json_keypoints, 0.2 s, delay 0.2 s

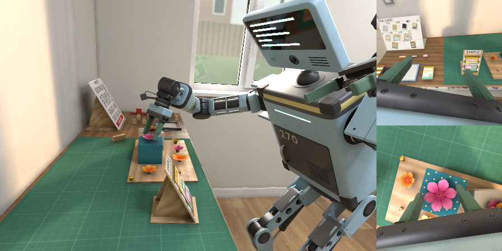R 630 -255 119, 37 14 -92, 32 -95 -1, 69. L 405 307 387, 89 -10 -45, -25 -92 -30, 110. Base. Camera 797 608 430, -34 -89 -29, -94 33 7
{"right": {"points": [585.7, -271.7, 229.3, 616.0, -213.2, 119.6, 644.1, -297.7, 118.4]}, "left": {"points": [298.0, 318.7, 440.6, 388.3, 247.2, 367.4, 421.0, 366.9, 406.3]}, "base": [0.0, 0.0, 0.000]}

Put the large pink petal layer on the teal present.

{"right": {"points": [585.5, -271.4, 220.0, 613.6, -205.7, 110.4, 646.4, -304.5, 109.0]}, "left": {"points": [298.1, 318.6, 440.6, 388.4, 247.1, 367.5, 421.1, 366.8, 406.3]}}
